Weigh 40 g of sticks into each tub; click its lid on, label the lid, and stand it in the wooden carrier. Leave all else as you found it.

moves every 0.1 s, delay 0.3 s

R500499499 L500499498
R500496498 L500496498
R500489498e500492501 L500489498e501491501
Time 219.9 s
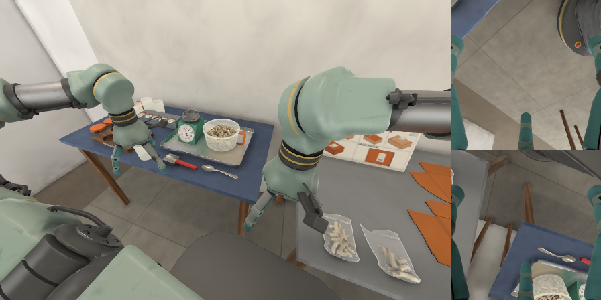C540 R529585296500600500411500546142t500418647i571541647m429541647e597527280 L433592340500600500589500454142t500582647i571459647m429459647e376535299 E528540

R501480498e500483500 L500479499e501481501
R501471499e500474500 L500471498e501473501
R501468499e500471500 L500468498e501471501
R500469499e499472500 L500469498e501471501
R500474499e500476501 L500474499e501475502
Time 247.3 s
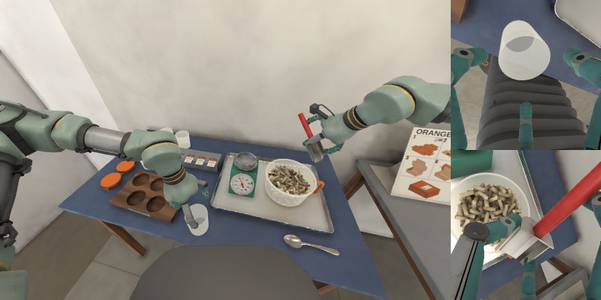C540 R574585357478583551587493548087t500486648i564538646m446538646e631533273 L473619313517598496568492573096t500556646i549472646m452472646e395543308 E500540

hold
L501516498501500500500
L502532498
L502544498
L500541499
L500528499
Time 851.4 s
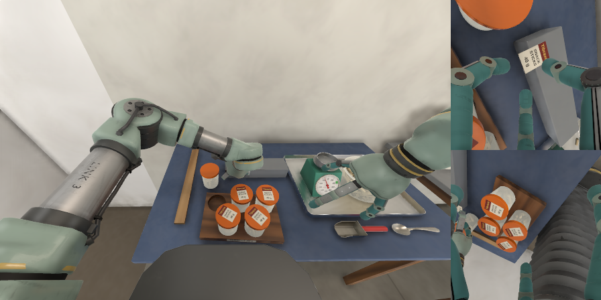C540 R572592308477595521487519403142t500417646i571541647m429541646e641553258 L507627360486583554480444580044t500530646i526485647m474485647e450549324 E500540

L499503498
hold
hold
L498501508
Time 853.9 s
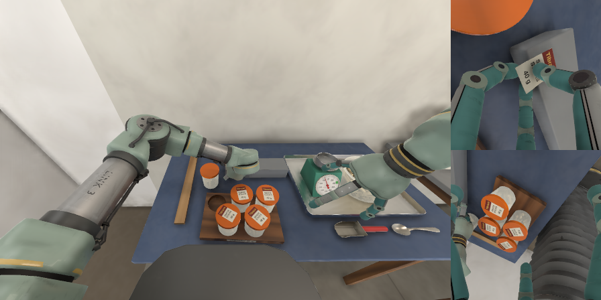C540 R572592308477595521487518403142t500417646i571541647m429541646e641553258 L507637367486583554479444580016t500518646i514492647m488493647e451559325 E500540

hold
Lt500492497i494503496m507504496
L499498498
L499495498m505502498
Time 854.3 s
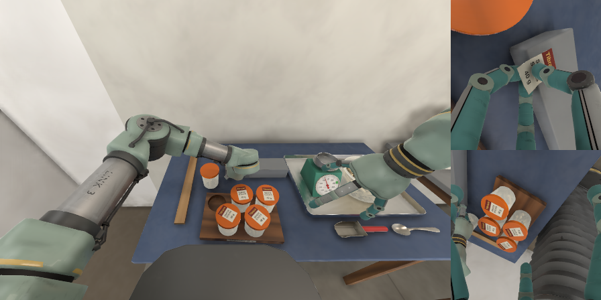C540 R572592308477595521487518403142t500417646i571541647m429541646e641553258 L507637367486583554479444580005t500516646i507496645m493496646e451559325 E500540

L499490498
L499483498
L499477498t500495498i495502497m506503496
L499466498i494503497m507503496
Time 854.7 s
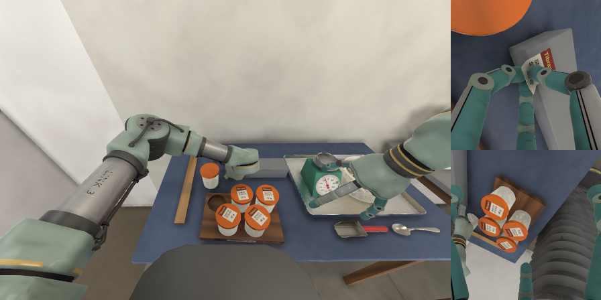C540 R572592308477595521487518403142t500417646i571541647m429541646e641553258 L507636367486583554480444580002t500513645i507497644m494497645e451558324 E500540

L497456499500499499500t500495498i493503496m508504495
L489448497500496499500t500494498i492504496m509504495
L477447495501490500500t500493497i490504495m510505494
L461461491501480501500t500493496i489505494m511506493
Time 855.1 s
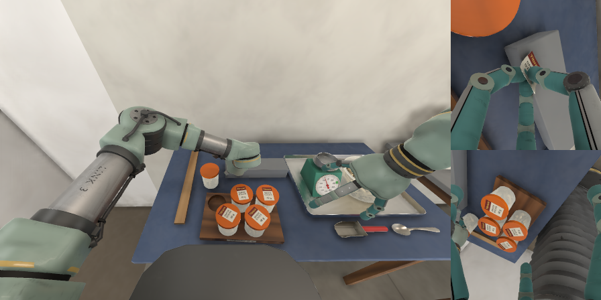C540 R572592308477595521487518403142t500417646i571541647m429541646e641553258 L507628367486583554479444580000t500511645i507497644m495497645e450553324 E500540

L450478489501472501500t500491496i488506493m512507493
L446494488501469500500t500491495i487506492m513507491
L451500490501472500500t500490495i486507491m514508491
L467501493500481500500t500489494i485507490m515508489
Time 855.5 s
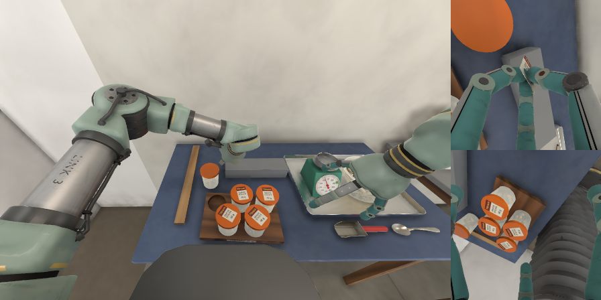C540 R572592308477595521487519403142t500417646i571541647m429541646e641553258 L498612365479583552468443576000t500510645i506498645m495498645e446541323 E500540

L483500496t500488494i484508490m516509489
hold
Lt500489494i485508490
Lt500490495i486507491m515508490
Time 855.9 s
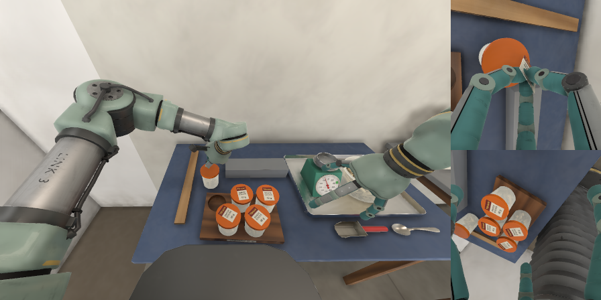C540 R572592308477595521487518403142t500417646i571541647m429541646e641553258 L483612362464582544447443563000t500510645i506498644m495498645e440539322 E500540

L499500499t500491495i488506492m513507491
L499507499t500492496m513507492
L499514499i489505493m512506493
L500520499498501498500
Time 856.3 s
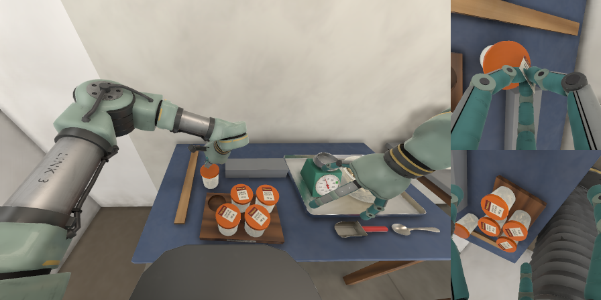C540 R572592308477595521487518403142t500417646i571541647m429541646e641553258 L483612361464582544447443563000t500509645i506498645m495498645e439539322 E500540

L500521500494501495500t500493496m511506493
L500517500486500488500i490505494
L499514500478500482500
L497508500473500478500m510505494
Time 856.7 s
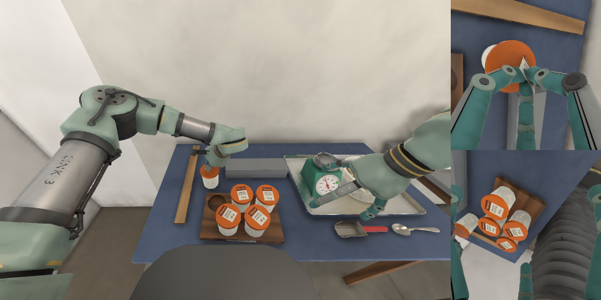C540 R572592308477595521487518403142t500417646i571541647m429541646e641553258 L483617361465583543447444564000t500510645i506497645m495498645e440542323 E500540

L496505501471500476500
L496502502472500476500
L497502502472500475500m511506493
L497502502472500475500
